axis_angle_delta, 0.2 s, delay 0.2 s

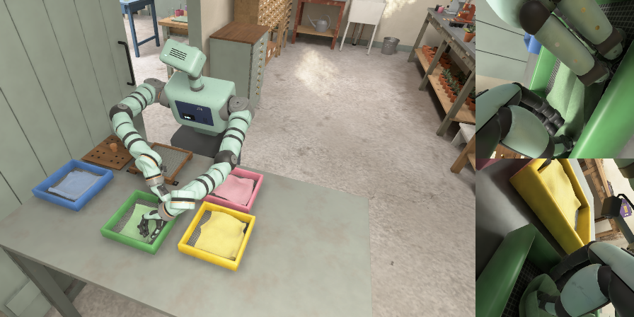R 667 120 38, 29 -9 -95, 31 95 0, 13, tips 13 28 104, 18 52 105, 4 53 105. L 765 122 39, 41 -8 -91, 1 100 -8, 10, tips 13 -28 104, 18 -49 105, 3 -51 105. Base. Camera 1220 563 858, -74 -23 -63, -33 94 4

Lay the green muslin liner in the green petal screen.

right position: 0.0 0.1 0.0; gripper: 2.2; thumb: 0.0 -0.6 0.0; index: 0.0 0.5 0.0; middle: 0.0 0.3 0.1
left gripper: 2.1; thumb: 0.0 0.5 0.1; index: 0.0 -0.6 0.0; middle: 0.0 -0.5 0.1
base: 0.0 0.0 0.0
